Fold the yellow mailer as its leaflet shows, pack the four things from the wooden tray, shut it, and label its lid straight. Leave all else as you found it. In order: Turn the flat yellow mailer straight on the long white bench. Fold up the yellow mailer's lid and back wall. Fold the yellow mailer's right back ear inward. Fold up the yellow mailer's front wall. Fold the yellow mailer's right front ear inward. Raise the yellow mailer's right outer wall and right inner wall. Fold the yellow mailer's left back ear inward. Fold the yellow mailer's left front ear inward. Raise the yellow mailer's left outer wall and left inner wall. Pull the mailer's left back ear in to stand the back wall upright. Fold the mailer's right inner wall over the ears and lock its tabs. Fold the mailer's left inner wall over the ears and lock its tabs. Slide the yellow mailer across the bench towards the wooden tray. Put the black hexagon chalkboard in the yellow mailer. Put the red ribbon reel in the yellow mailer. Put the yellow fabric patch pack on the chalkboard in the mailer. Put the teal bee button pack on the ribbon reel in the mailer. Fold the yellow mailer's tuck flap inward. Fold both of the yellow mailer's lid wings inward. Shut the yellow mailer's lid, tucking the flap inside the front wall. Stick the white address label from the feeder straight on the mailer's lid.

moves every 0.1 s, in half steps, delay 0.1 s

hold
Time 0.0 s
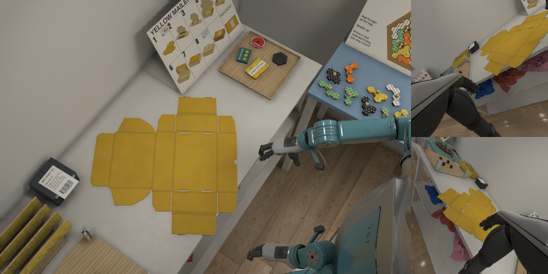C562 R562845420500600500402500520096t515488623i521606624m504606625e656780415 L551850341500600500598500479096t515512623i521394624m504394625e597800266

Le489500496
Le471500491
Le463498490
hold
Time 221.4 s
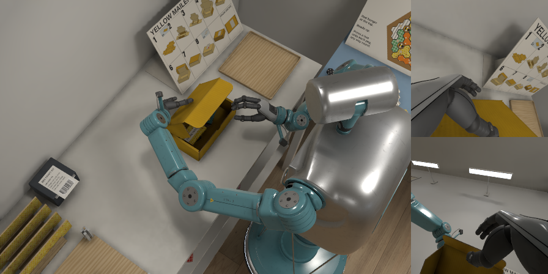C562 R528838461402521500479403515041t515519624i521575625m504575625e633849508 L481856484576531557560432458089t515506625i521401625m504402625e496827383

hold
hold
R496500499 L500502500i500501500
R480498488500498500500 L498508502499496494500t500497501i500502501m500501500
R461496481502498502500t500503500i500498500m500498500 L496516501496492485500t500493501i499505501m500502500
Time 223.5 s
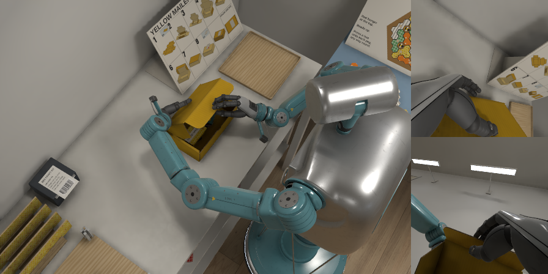C562 R511839464402520499480403514014t516532624i521561625m504562625e621850506 L481862484574519564548418469080t515500624i521406626m504405625e498829384

Rt500504500i500495500m500501500
Rt500504500i500495500
Rt500504500i500499500
Rt499504500i500501500
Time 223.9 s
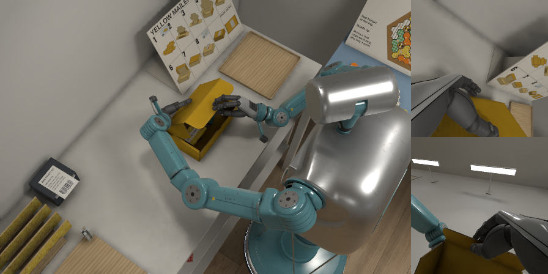C562 R511839464402520499480403514007t516537624i521556626m504562625e621850506 L481862484574519564548418469081t515501625i521405625m504405625e498829384

Rt499504500
Rt500504500
Rt501505498i500494498m500498499
Rt501510496i499489497m500495499
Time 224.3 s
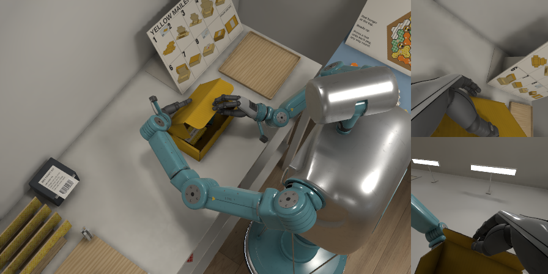C562 R511839464402520499480403514004t515541624i521558626m504562625e621850506 L481862484574519564548418469081t515501625i521405625m504405625e498829384

Rt502514494i499487495m500494498
R500502498i499488496
R507512495 L502500500501502504500
R512526492 L502500498503504507500i500501500
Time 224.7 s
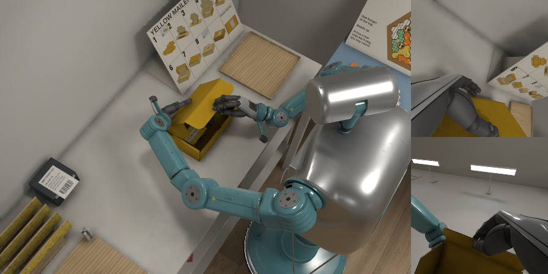C562 R511839464402520499480403514000t515543624i521556626m504558624e621850506 L481862484574519564548418469081t515501625i521405625m504405625e498829384

R512536490 L502502498503504509500i500501500
R512542492 L502502498503504509500i500499500
R507546495 L504502499503504509500i500499500
R502546498498500498500t502511496i500492497m500497499 L502502498503504509500i500501500
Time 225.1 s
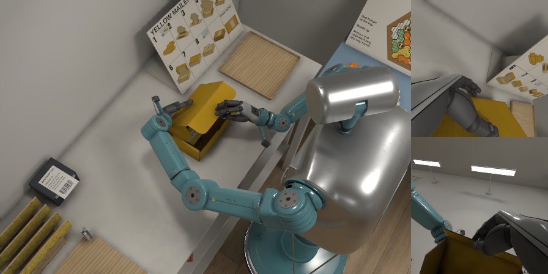C562 R514845462402519499481403514000t514542624i521555626m504560624e622852504 L481862484575522563551421466081t515501625i521406625m504405625e498830384

R500536500494500489500t501504499i500498500m500498500 L502502498503504509500t500499500i500501500m499502500e495496493
R498526502485500479500t501500499i500502500m500498499 L502502498501504506500
R498520502481500470500t501501499i499503500m500498499
R498520502479500468500t502504499i500501500m500495499 L502502500500502500500m498504500
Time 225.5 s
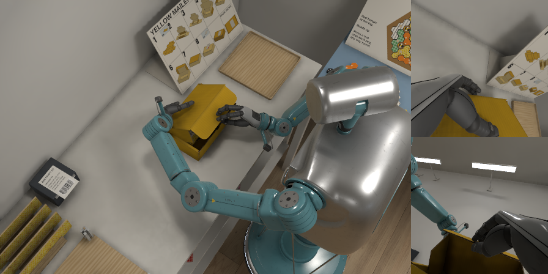C562 R515852462403525498475405518007t513537625i521555626m504565625e624853503 L482863484575526561555425463081t515501625i521406625m505403625e498829382

R493520503t502505499i500501500m499495499 L502502500500502500500
R486522508495500493500t503504498i500504500m499498499 L502504500500502502500m498505500
R484520511502500502500t502495498i500511500m499504499 L504504499500502502500m498506500
R486520512507500507500t502497498i500504500m500499499 L504502499500502502500
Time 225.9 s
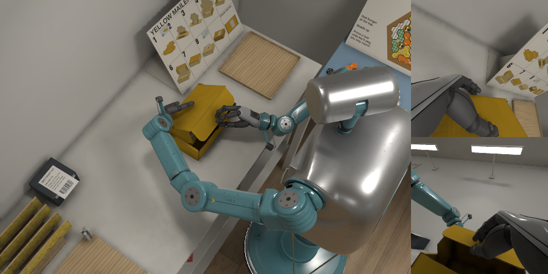C562 R514856462407536495464410526011t515536624i521558625m504566625e625853502 L482863484575527560557427462080t515500625i521406625m505404625e498829382

R486516512507500509500t501492500i500506500m500506500
R484510511505500509500t500494501i500504500m500506501 L502502498500500500500m498506501
Rm499508501 L502502498
hold
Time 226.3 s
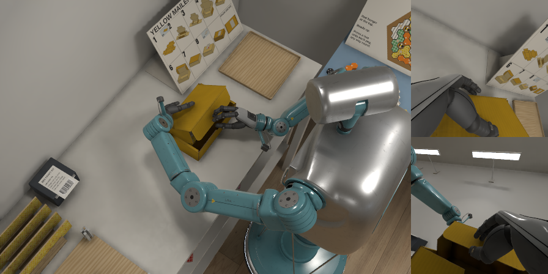C562 R512858464405530496470407521026t515528624i521566625m504571624e623854502 L482863483575528560558428461080t515500625i521406625m505404625e498830381

Rm499504502 Lm498506500
Lm498507500
hold
R495502503m500500501
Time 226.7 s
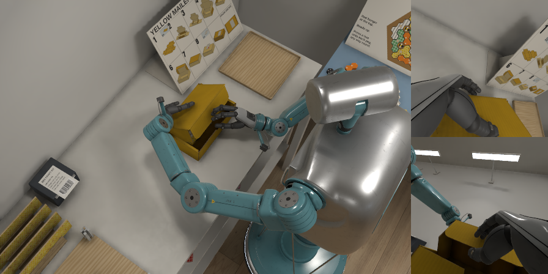C562 R512858464405530496470407521030t515526625i521567626m504576625e623854502 L482863484575528560558428461080t515500625i521406625m504405625e498830381

hold
R498510502498500498500m500499501 L504502499501504506500
R500526500497498493500 L505504497504508523500
R502538498493498491500m499497501 L507506495507510532500t500501500i500499500
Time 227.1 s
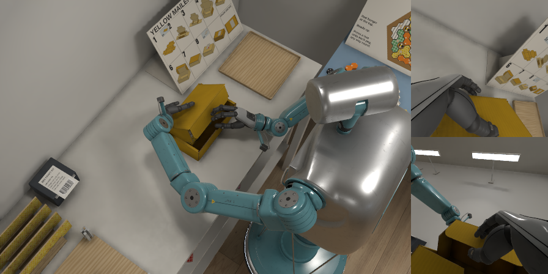C562 R512860464405531496469407522031t515526625i521567626m504577626e623854501 L482863483575530559560432459080t515500625i521406625m504406626e497830380

R503538496492500488500m499497500 L509506493507510530500m499505499
R505534497494500489500m499497500 L511506494508508524500t498502500i500498500m499503499
R505534497495500491500m500496500 L511506494507506521500t498503499m499502499
R505536497t500495501i500499500m500498500 L509508493507504521500t497504499i500498500m500501500
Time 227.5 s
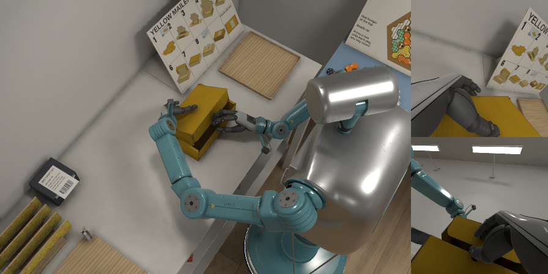C562 R513866463407536494463410525020t516535623i521567626m504572626e624855500 L484864482571542557570448451080t517501625i521405625m503407625e497832376

R505536497t499495501i500496499m500498499 L507508493505504519500t496504499m500501500
R502532498500500498500t499493502i500495499m500498499 L507506495504502513500m500501500
Rt499494501i500501500m500498500 Lt496502500m500500501
L502504498t496501500
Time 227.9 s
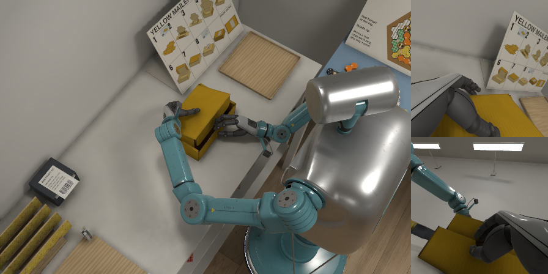C562 R514872462407537494463411526019t516532623i521564625m504568624e625856499 L485865482567548557575458448085t516504624i521403625m503405625e497834373

Rm499499501
Rm499500501 Lm500501500
R496502501500500500500 Lt496500500m500500499
Rm500501501 Lt496499500e487482496
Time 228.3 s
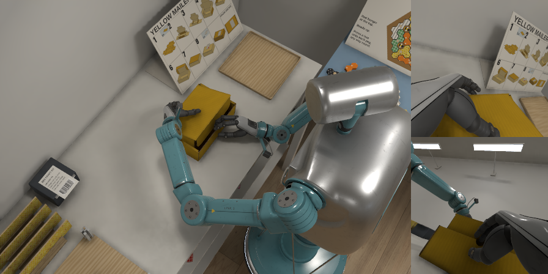C562 R514872462407537494463411526025t515527624i521567625m504566625e624856498 L485865482567548557575458448086t515505624i521403625m504404626e497834373

R498500502m500502501 Le477466492
Rm500503502 Le475460494
Le476460496
Rm500504502e493496505 Lt497498499m501500500e478458498
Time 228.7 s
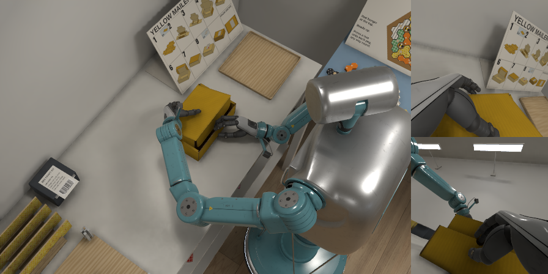C562 R514872462407537494463411526025t515526624i521567625m504565625e625856499 L485866482567548557575458448087t515505624i521403625m504403625e493826372

Le482458501
Rm500505501 Lt497498500m500501501e483460503
Lt497498500m500501501e487466504
hold
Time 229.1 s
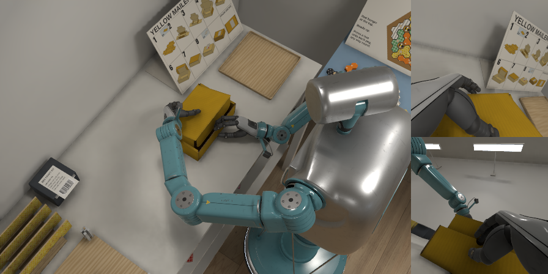C562 R515873462407537494463411526025t515526624i521567625m504566625e624856499 L485866481567548557575458448087t515504624i521403625m504403625e489818372

hold
Rm499505501 Lt497498500
Lm499502500
Lt497497501
L502502500500502502500
Rm500504501 L502504500503502507500
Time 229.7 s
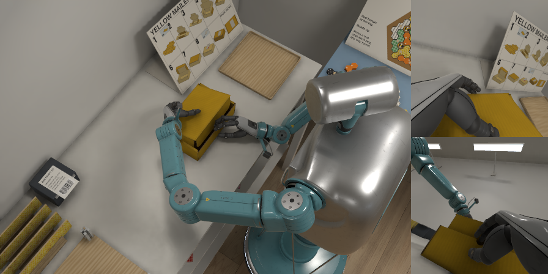C562 R514873462407537494462411526026t515526624i521567625m504567625e624856499 L485865481567548557575458448086t515504624i521403625m504402625e489817372

R498498502 L502506498504502513500m500503500
R500498502 L505510497506502515500
R502496500 L504508499505502517500
R514494490 L504508499504502513500
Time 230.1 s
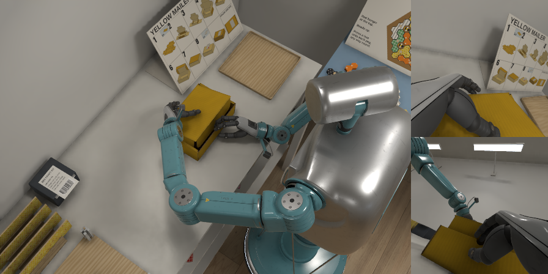C562 R515873461407537494462411526026t515526624i521567625m504567625e624856499 L485866481563551558577465446085t517503625i521403625m504403625e489817371

R532492479t500501500i500499500m500502501 Lt495497500
R547476500498506486500t501503500i500498500m500499500 L502508498504500511500
R551456533495510469500t501508499i500495499m500495499e561472537 L504512499508502522500t496498500i500501500m500501500e497496491
R547442561493512456500t500500501i500499500m500498499e553450558 L506512499512502526500t498497501i500503501e500504490
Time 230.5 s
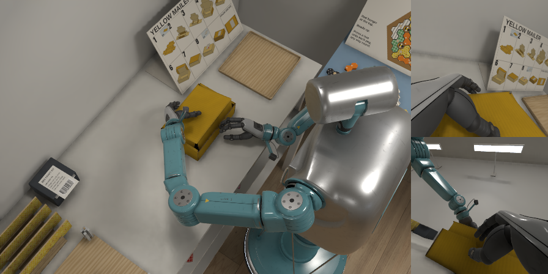C562 R522869461410544496457414528024t515528624i521566625m504568626e633853502 L485867481560555559579473445085t516503625i521403625m504404625e488816370

R538440577492514450500t500501500i500499500m500499500e533434570 L506512499512502524500t499493501i500505501m500502500e505522485
R523444589491514448500t500504499i500497500m500498500e507422576 L504510499511502520500t499489501i500507501m500504500e509532483
R510454597491512448500t500503500i500497500m500496500e487414577 L502508500509500516500t499486501i500508501m500505500e510532488
R501468604493514446500m500495500e476410569 L502506500
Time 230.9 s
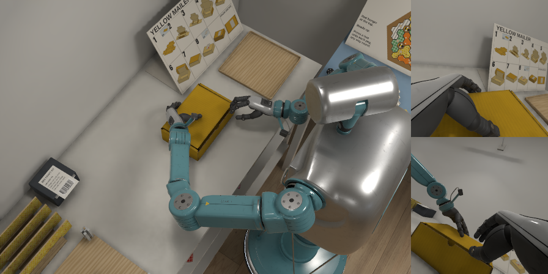C562 R530859476428569500436433536019t515531624i521563625m504566625e637842514 L486869480552559562581489442080t517500625i521406626m504405625e489819367

R494480608493514444500t500502500i500499500m500499500 L502502500503500505500
R488492609491514446500t500499500m500499500 L496482497500498510500t497492500i499506500
R484502609491516448500t500501500 L489454494499494520500
R485508603490514452500t500505499i500497499m500497499 L469432477497488530500t498496500i500503500
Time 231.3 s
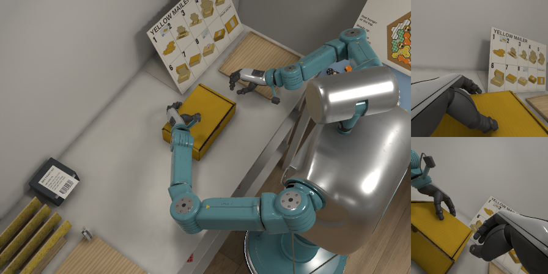C562 R529856501464593501418468548014t516533624i521561625m504563625e629822527 L485867480547561563582496443064t517489626i521413627m504408625e490822364

R484508593491512456500t500503500i500497500m500496500 L453426455496484538500t499495499i500505500m500505500
R487508575494510463500t500501500i500499500m500499500 L438440437497484542500t499510498i500495499m500501500
R490506557497508471500t500498501i500502501 L429458427497484542500t499508499i500496499m500501500e497486435
R494504534499504484500t500499500i500501500m501500500 L426470421495484540500t500499499i500502499m500505500
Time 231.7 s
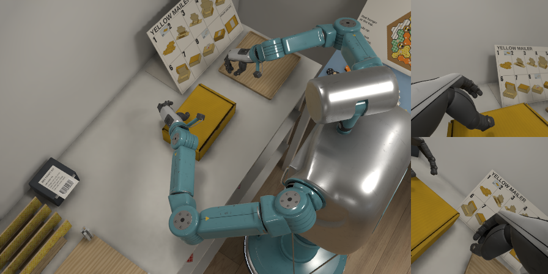C562 R527857520493600498417496555009t516536624i521559625m504560625e620816529 L474854470521573565586518452063t515490625i521413626m504411625e489820352

R498502512499502494500t500506498i500496499m500497499 L427472419495484540500t500498500i500501500m500504500
R500502500t500501500i500498500m500497500 L427478417495484540500t500496500i500504500m500505500
Rt500504499i500498500m500499500 L425486418495484540500t500498500m500501500
Rt501508497i500496498m500499499 L422502420495484542500t500493500i500505500m500502500e517502446
